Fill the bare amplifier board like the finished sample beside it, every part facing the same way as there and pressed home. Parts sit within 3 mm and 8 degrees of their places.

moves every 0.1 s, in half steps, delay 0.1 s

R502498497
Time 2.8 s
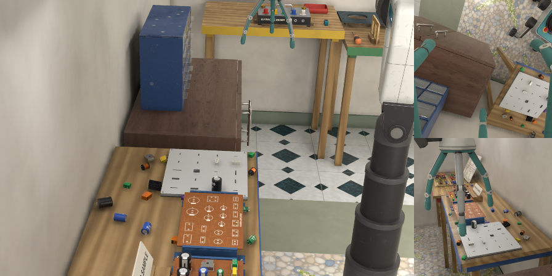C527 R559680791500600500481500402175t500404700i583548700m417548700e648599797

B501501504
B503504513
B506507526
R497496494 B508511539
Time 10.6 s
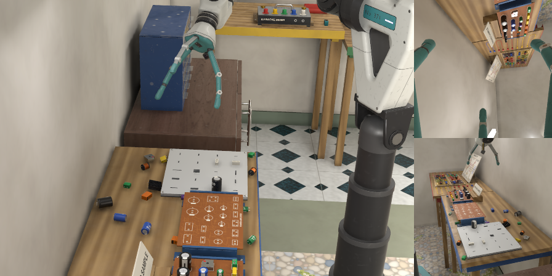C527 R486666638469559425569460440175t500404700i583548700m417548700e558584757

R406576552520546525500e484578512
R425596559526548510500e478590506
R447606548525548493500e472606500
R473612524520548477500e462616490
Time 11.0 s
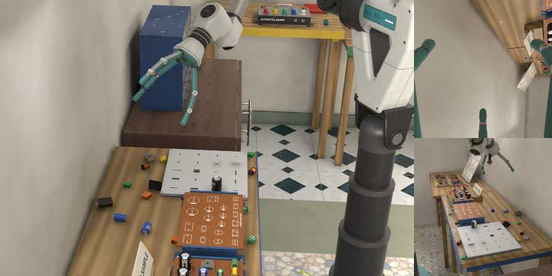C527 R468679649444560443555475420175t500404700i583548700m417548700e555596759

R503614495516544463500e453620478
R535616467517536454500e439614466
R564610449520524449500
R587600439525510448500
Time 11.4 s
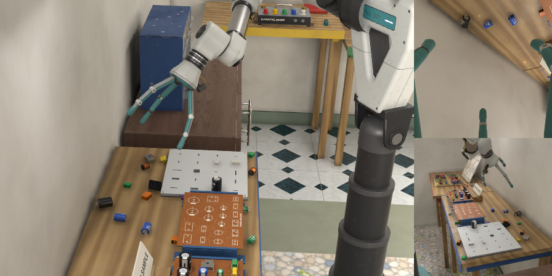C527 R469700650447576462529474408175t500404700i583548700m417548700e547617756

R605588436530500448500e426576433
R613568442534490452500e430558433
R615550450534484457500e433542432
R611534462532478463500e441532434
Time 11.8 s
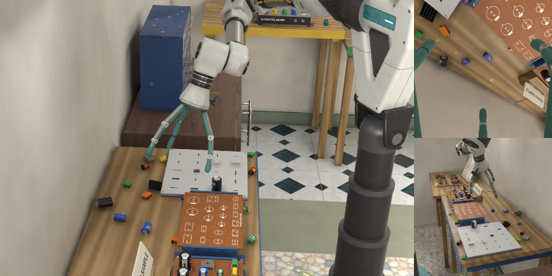C527 R487716640472593476523482404175t500404700i583548700m417548700e534631745

R601522472532476468500e447522440
R586512482529476473500e454514447
R570504489526478478500e462508453
R556500495522482482500
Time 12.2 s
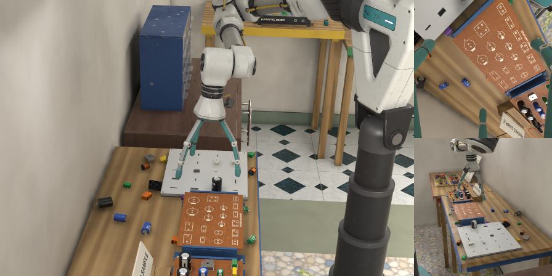C527 R505721637492599491533494406175t500404700i583548700m417548700e524637733

R542496499516486488500
R526496499509492492500
R514496499505496496500
R507498499
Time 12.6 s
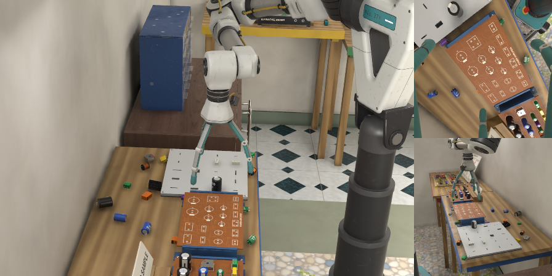C527 R512721637500600499540500409175t500404700i583548700m417548700e520638728

hold
hold
R501486494497512501500
R498474487495528502500
R491458474491546504500
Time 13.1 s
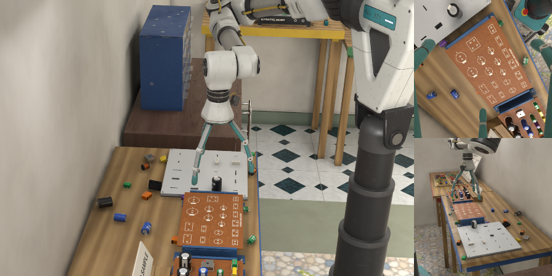C527 R512720637500600500539500408175t500404700i583548700m417548700e520638727

R485450462488562505500
R472442445485576503500
R463440431481584501500e482496478
R463442424479588497500e479498472
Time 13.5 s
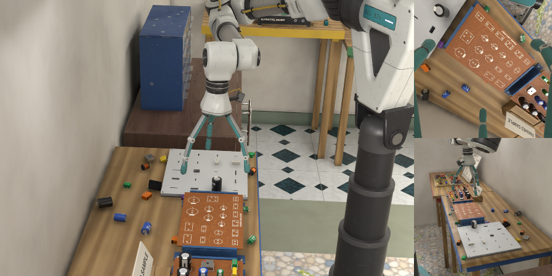C527 R509713631497600494507494400175t500404700i583548700m417548700e519638726

R469444420477590496500
R477448418476592493500
R485454418474594492500
R489460418474594490500
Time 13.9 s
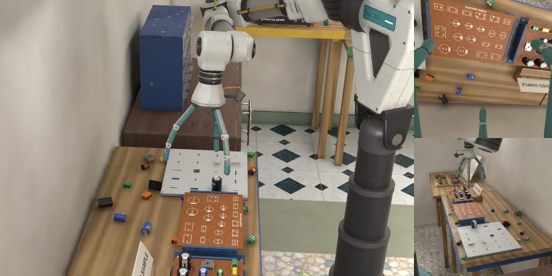C527 R503703617493598483456482412175t500404700i583548700m417548700e515639719

R492464420471594486500
R492468420470594483500
R494474421468594480500
R495480424466594479500
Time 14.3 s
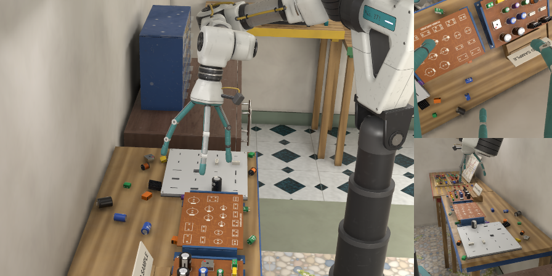C527 R500697603488596473415476452175t500404700i583548700m417548700e512644711

R496484426465594476500e507542467
R494488430465592473500
R490490432466590471500
R490496441467580472500
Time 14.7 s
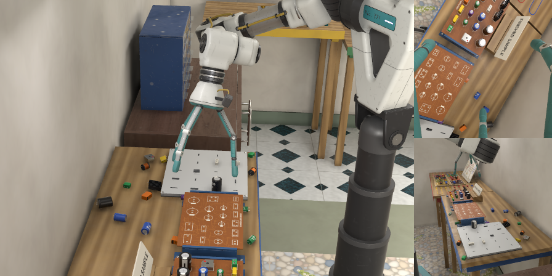C527 R498694589484591463401486508175t500404700i583548700m417548700e513651704

R491498451469570473500
R494500467475556479500
R497498477479542484500
R500498488487526490500
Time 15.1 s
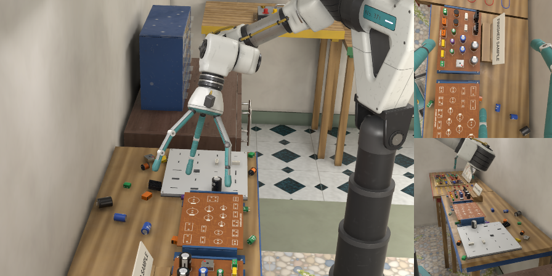C527 R496693580480587455414506550175t500404700i583548700m417548700e516660699

R501498494
hold
hold
hold
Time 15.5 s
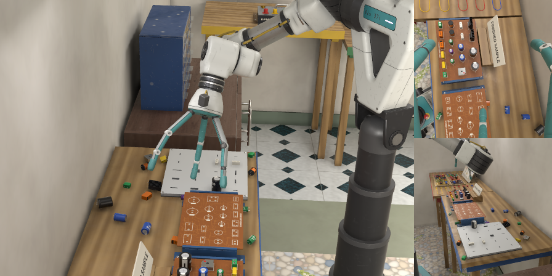C527 R495693578478585452421513559175t500404700i583548700m417548700e517663698

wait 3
R504498500
hold
hold
R501498503506488506500
R501496507512474511500
R496494516521456519500
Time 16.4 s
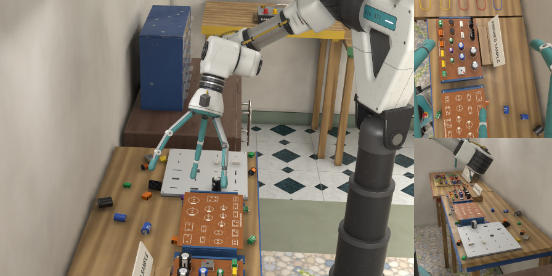C527 R495693579478585453418511556175t500404700i583548700m417548700e517663699

R494494527527440525500e472446516
R488496537533426528500e472436525
R485500547534416529500e476436530
R484506553534412529500e483440534
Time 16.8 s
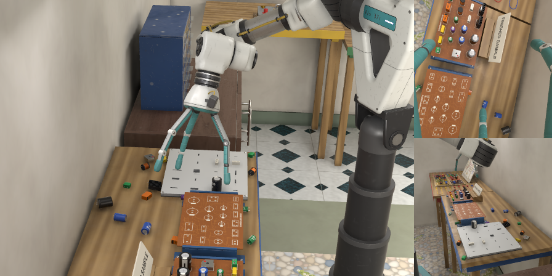C527 R494693584482590460403491524175t500404700i583548700m417548700e513655700

R484512557534408526500
R484518560535408524500
R483524562534406521500
R481532563530406519500
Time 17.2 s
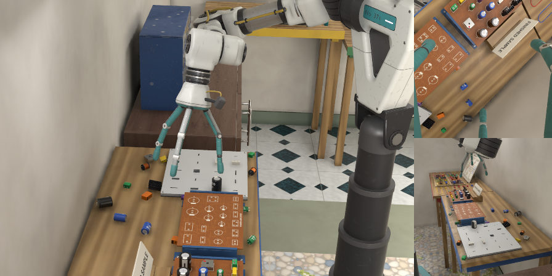C527 R491696595486594470408477468175t500404700i583548700m417548700e510646705

R481540563530404517500
R482546564529404514500
R483554562528404511500
R483562559526406508500
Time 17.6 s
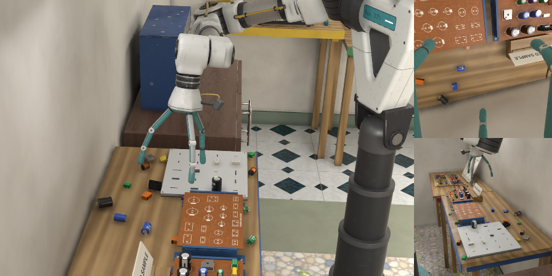C527 R487704607491598480442479421175t500404700i583548700m417548700e510641710

R483570555524406507500
R485580551523406504500e502496505
R488584546522408501500
R490582538519416499500
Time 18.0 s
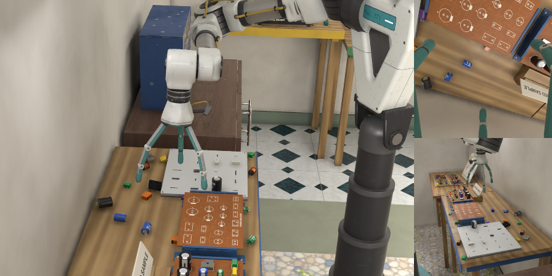C527 R485717617496600491494491401175t500404700i583548700m417548700e511640712

R493574528514428499500
R495562520512444500500
R498548512508460498500
R502530505505476498500
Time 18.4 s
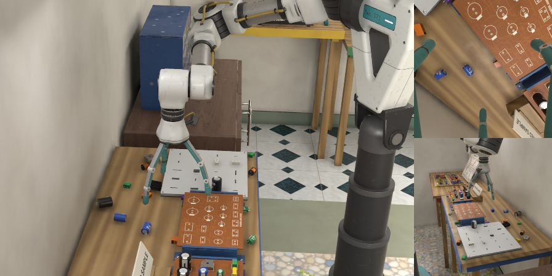C527 R483729622500600499534499406175t500404700i583548700m417548700e511641710

R502514501
hold
hold
hold
hold
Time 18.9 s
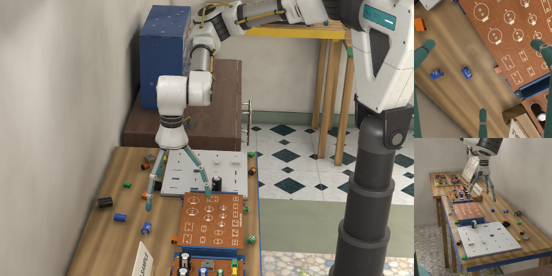C527 R483732623500600500541500409175t500404700i583548700m417548700e510643708

hold
R501496498
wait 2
B498502498
B493509494
B487520487
B481531480
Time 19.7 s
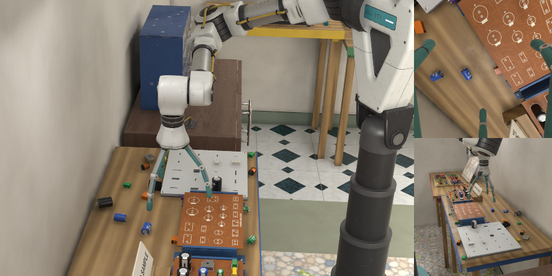C527 R485733624501600500540500408175t500404700i583548700m417548700e513643708

B475540475
B470546471
B467550467
B466552465
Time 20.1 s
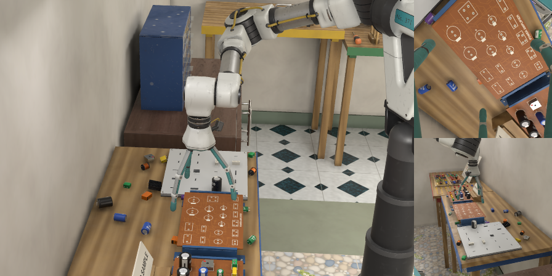C527 R503732622500600500532500405175t500404700i583548700m417548700e534643704

B466551465
B467549467
B470545469
B474539473
